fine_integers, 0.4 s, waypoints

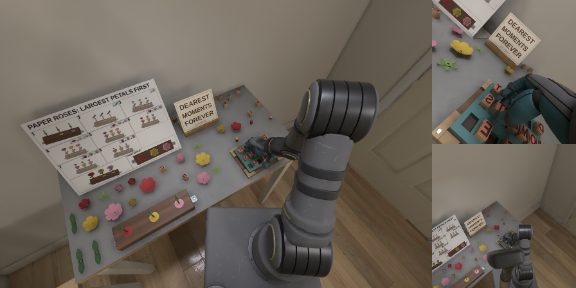R 409 29 49, -1 16 -99, 83 56 8, 15, tips 12 24 104, 20 52 106, 6 52 106. Base. Head 1 57. Camera 9 160 737, 54 1 -84, 1 -100 0
40909,2917,4866,-14243,-26976,-2056,1541,1245,2364,10433,2033,5162,10602,551,5167,10558,0,0,0,143,9990

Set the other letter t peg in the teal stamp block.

40958,3128,4464,-14348,-27113,-1119,0,1346,3368,10163,1843,4358,10349,537,4816,10427,0,-3,-1,143,9988
